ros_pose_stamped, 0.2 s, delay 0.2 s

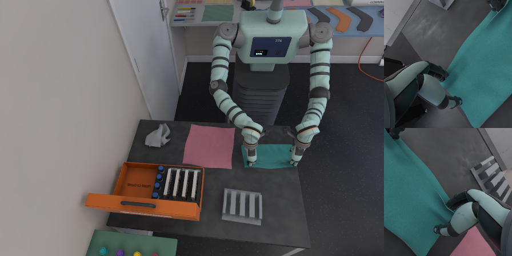R 608 -83 25, -40 -7 -91, 90 15 -41, 42, tips 13 11 104, 18 67 106, 4 65 105. L 591 115 26, -40 2 -92, -92 4 40, 43, tips 13 -11 104, 18 -68 105, 3 -66 105. Base. Camera 1159 -224 1010, -58 -14 -80, -12 99 -8
right_pose: {position: {x: 0.6084, y: -0.0826, z: 0.0251}, orientation: {x: -0.633, y: -0.746, z: 0.160, w: 0.135}}
right_gripper: {position: 0.0418}
right_thumb: {thumb_x: 0.0127, thumb_y: 0.0114, thumb_z: 0.1044}
right_index: {index_x: 0.0176, index_y: 0.0668, index_z: 0.1055}
right_middle: {middle_x: 0.0037, middle_y: 0.0648, middle_z: 0.1052}
left_pose: {position: {x: 0.5909, y: 0.1153, z: 0.0260}, orientation: {x: 0.677, y: -0.707, z: -0.147, w: 0.142}}
left_gripper: {position: 0.0427}
left_thumb: {thumb_x: 0.0126, thumb_y: -0.0113, thumb_z: 0.1044}
left_index: {index_x: 0.0179, index_y: -0.0675, index_z: 0.1053}
left_middle: {middle_x: 0.0032, middle_y: -0.0659, middle_z: 0.1055}
base: {forward: 0.0000, left: 0.0000, turn_left: 0.000}

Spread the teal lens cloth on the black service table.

right_pose: {position: {x: 0.6090, y: -0.0827, z: 0.0287}, orientation: {x: -0.632, y: -0.746, z: 0.161, w: 0.135}}
right_gripper: {position: 0.0440}
right_thumb: {thumb_x: 0.0127, thumb_y: 0.0103, thumb_z: 0.1044}
right_index: {index_x: 0.0176, index_y: 0.0682, index_z: 0.1055}
right_middle: {middle_x: 0.0030, middle_y: 0.0682, middle_z: 0.1056}
left_pose: {position: {x: 0.5908, y: 0.1149, z: 0.0310}, orientation: {x: 0.677, y: -0.707, z: -0.146, w: 0.141}}
left_gripper: {position: 0.0442}
left_thumb: {thumb_x: 0.0127, thumb_y: -0.0103, thumb_z: 0.1042}
left_middle: {middle_x: 0.0030, middle_y: -0.0682, middle_z: 0.1049}
base: {forward: -0.0002, left: 0.0001, turn_left: 0.001}
